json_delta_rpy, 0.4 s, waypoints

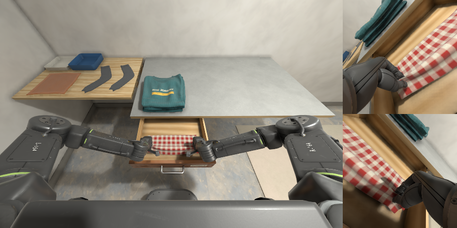R 394 -139 739, -3 0 -100, 100 3 -3, 1, tips 13 27 105, 18 40 105, 3 40 105, -11 40 103, -23 40 92. L 396 127 740, -3 0 -100, -100 2 3, 0, tips 14 -30 105, 18 -43 106, 2 -40 106, -10 -38 102, -23 -40 92. Base. Head 0 52. Camera 128 0 1401, 61 0 -79, 0 -100 0

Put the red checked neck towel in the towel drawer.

{"right": {"position": {"x": -2.2, "y": 0.0, "z": -1.6}, "rotation": {"roll": 0.0, "pitch": 0.4, "yaw": -0.1}, "grip": 0.00, "thumb": {"thumb_x": 4.5, "thumb_y": 34.0, "thumb_z": -17.5}, "index": {"index_x": -3.7, "index_y": -19.3, "index_z": -10.8}, "middle": {"middle_x": 1.1, "middle_y": -9.6, "middle_z": -5.5}, "ring": {"ring_x": 0.3, "ring_y": -1.2, "ring_z": -0.6}, "little": {"little_x": 0.1, "little_y": 0.0, "little_z": 0.0}}, "left": {"position": {"x": -2.8, "y": -0.1, "z": -1.3}, "rotation": {"roll": 0.0, "pitch": 0.3, "yaw": 0.0}, "thumb": {"thumb_x": 3.3, "thumb_y": -35.1, "thumb_z": -19.3}, "index": {"index_x": -3.2, "index_y": 20.5, "index_z": -10.3}, "middle": {"middle_x": 2.6, "middle_y": 10.8, "middle_z": -6.0}, "ring": {"ring_x": 0.0, "ring_y": -0.4, "ring_z": -0.1}, "little": {"little_x": 0.1, "little_y": 0.0, "little_z": 0.0}}, "base": {"forward": 0.0, "left": -0.1, "turn_left": 0.0}}
